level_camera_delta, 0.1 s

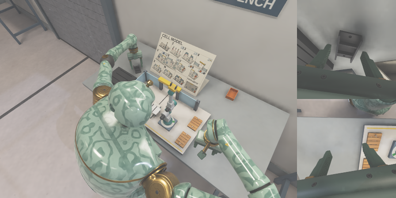R 208 755 237, -1 100 0, -90 -1 44, 72. L -154 901 955, 8 94 -33, 97 1 25, 70. Base. Camera 909, -6 82 57, 100 7 0

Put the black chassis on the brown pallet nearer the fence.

R500500500 L500511499500500499466 B500500500
